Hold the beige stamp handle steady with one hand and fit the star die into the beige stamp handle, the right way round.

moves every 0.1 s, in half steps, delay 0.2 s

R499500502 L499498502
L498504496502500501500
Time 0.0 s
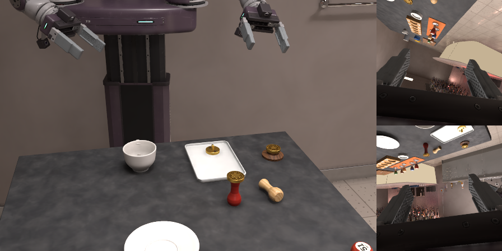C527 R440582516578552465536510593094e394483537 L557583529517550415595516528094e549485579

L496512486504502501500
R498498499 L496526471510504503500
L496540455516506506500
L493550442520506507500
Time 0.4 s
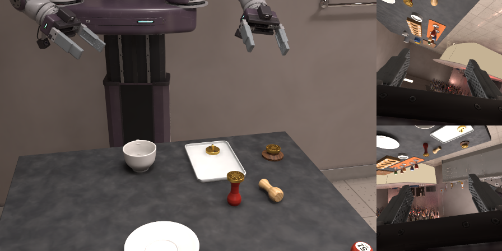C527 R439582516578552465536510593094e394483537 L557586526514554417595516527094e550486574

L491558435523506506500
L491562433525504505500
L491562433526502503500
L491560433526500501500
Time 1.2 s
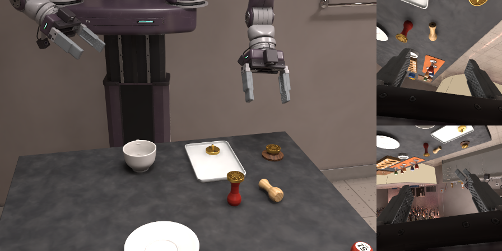C527 R440582516577552465536510593094e394483537 L554613496507580441595512528064e543498536

L491558430524492496500
L489558429524492496500
L488558430523494498500
L487554434520494501500
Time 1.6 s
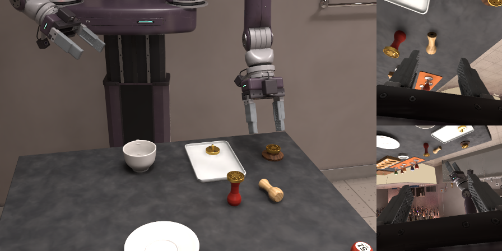C527 R439582516577552465536510593094e394483537 L551627480512590457594504534065e535509521

L489550439517494501500
L492538454512494502500
L494524469507496501500
L496512483
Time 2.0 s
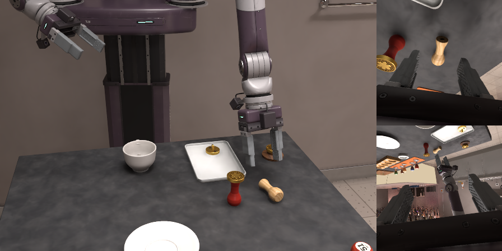C527 R439582516577552465536510593094e394483538 L548638466512595470592500539065e529521512

Re502500501 L498502496500500500500e502504488
L500498500
hold
hold
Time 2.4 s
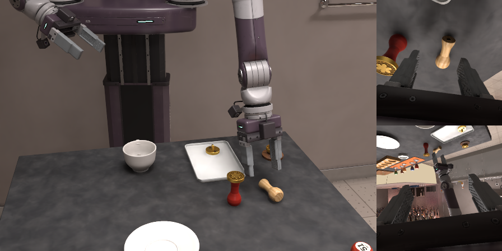C527 R439582516578552465536510593094e394483538 L548640464512595472592500539065e529523509

L503498497
L508498491
L518500479
L525502467499500502500
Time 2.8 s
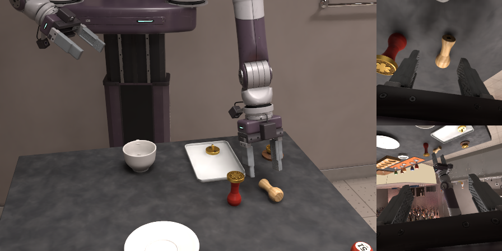C527 R439582516578552465536510593094e394483538 L549640463513595472592499539065e529524509

L528508463
L527512468
L519516477
Re502500501 L509524489e508532491
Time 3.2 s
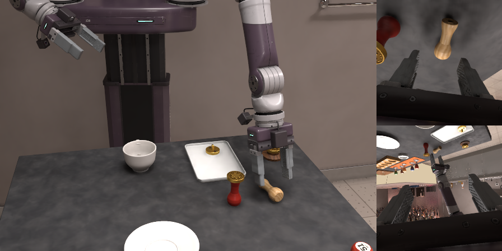C527 R440582516578552465536510593094e394483538 L555642455512595472592500539065e532530508

L503528497
L500532503
L499526502
L499516502
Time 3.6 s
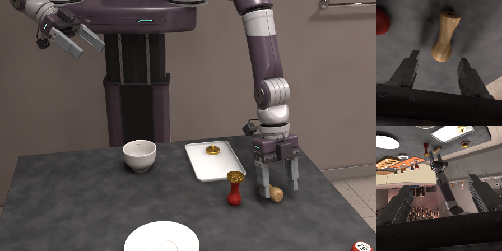C527 R439582516578552465536510593094e394483538 L556649453512595472592500539065e533538506

L499506502
hold
hold
hold
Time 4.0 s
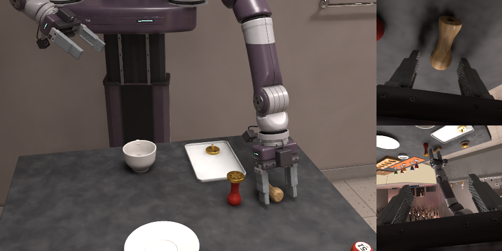C527 R440582516578552465536510593094e394483538 L556652453512595471592500539065e533540507

hold
hold
L497496503
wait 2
L500498503500500500460
L500498503500500500460
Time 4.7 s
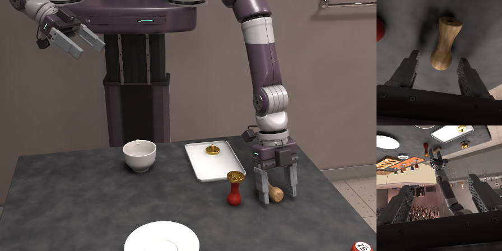C527 R440582516578552465536510593094e394483538 L556651453512595471592500539065e533540507

L499496502500500500460
L499496502500500500490
L499498502500500500490
L499494502500500500490
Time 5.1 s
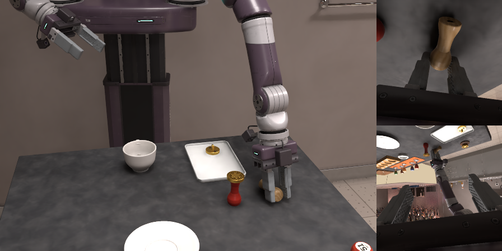C527 R440582516578552465536510593094e394483538 L556651453512595472592500539032e533540507

L499486502
R500500503501500498500 L499472504
R503502500504500498500 L499458504500500503500
R512506495510502498500 L495448509504502508500
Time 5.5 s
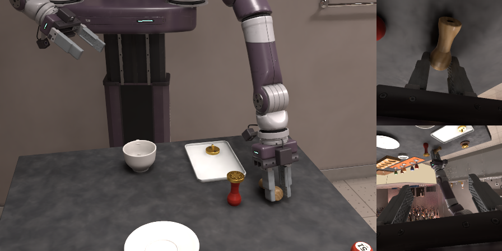C527 R440582516578552465536510593094e394483538 L556650453512595472592500539032e533537506

R527512486518504494500 L487442515504504514500
R543518476528506492500 L475438521502506523500
R554524470535506490500 L457440524500510528500
R564528465540508489500 L438444524494514532500
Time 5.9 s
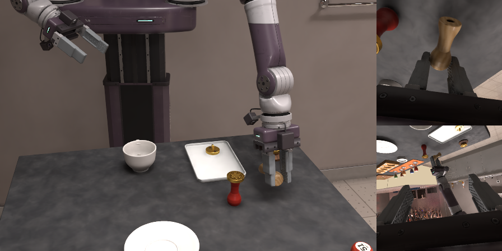C527 R444584513579553469538498593094e400486532 L554638456505596473592506538032e535524508

R568530463542512491460 L425452524490518531500
R568528463540514492460 L420456524485518527500
R568528463539514491460 L416460526482516521500
R569528464538516492485 L416460529479516519500
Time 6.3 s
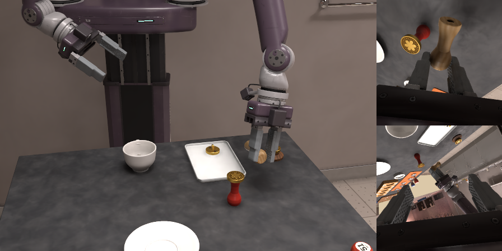C527 R459591504582554480542467584068e412492523 L541627461481593469593527526032e535513512

R569528461539516494500 L417458527477514518500
R571528463538518495500 L419456526475512518500
R572530461536518494500 L419456526472512518500
R568528463534518494500 L421458525472512515500
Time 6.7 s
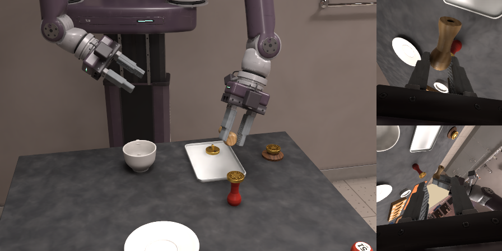C527 R475598495583554487548442566039e424500517 L523618467466584458590542511032e531506517

R559524466529518496500e521522494 L427464522471510512500e486492507
R547516475524514496500 L442472519475506511500
R531510484515510497500 L462480515484504507500
R515504492508506499500 L478488508492502504500
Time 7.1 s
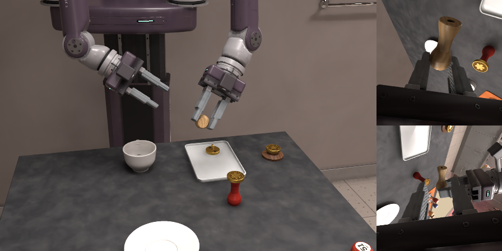C527 R490604487584554491552426543039e432509514 L507610472454570445585552495032e527503519

R503500497503504500500 L491494505496502502500
hold
R499498502
hold
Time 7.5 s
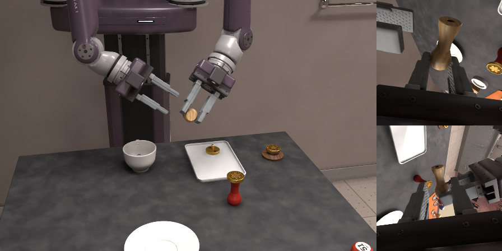C527 R493605485584554491553423536039e434510514 L504608473452565442584554490032e527503520

hold
hold
R495496503
hold
hold
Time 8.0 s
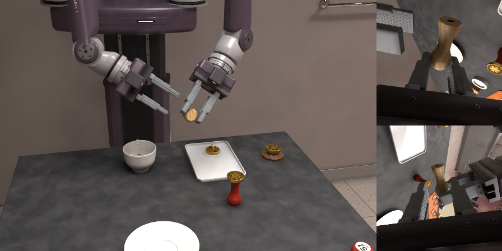C527 R493605485584554490553424536039e434510514 L504609473451565442584554490032e527503520

hold
R502500501
R506502500
R510504498
R514506496
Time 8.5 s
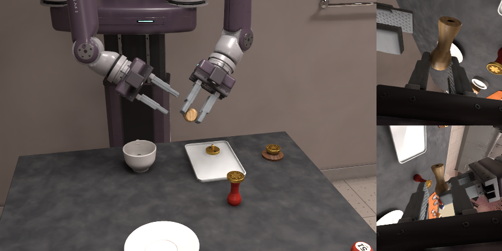C527 R493605485584554490553424536039e434511514 L504609473451565442584554490032e527503520

R519510495
R521512497
R523514498
R524516499
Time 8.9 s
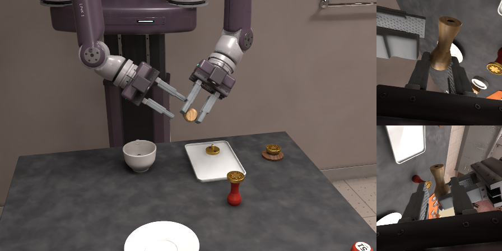C527 R498608483584554490553423536039e437514514 L504609473451565442584554491032e527503520

R524514499
R521512500
R516508500
R509504502
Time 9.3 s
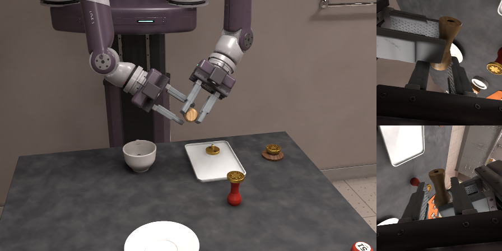C527 R504611482584554491553423536039e441518514 L504609473451565442584554490032e527503520

R503502503
hold
hold
hold
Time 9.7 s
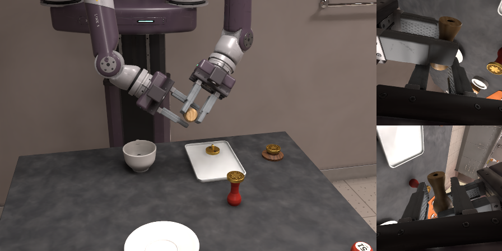C527 R505612482584554490553423536039e442519514 L504609473451565442584554490032e527503520

R497498503500500500461
hold
hold
R497498500
hold
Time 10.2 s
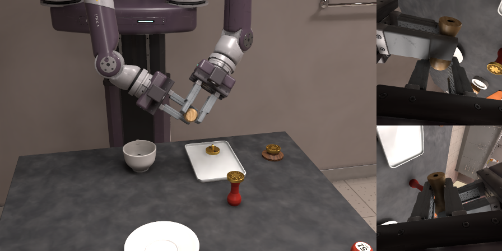C527 R505612482584554491553424537021e442519514 L504609473451566442584554490032e527503520

hold
L497498503500500500523
hold
hold
hold
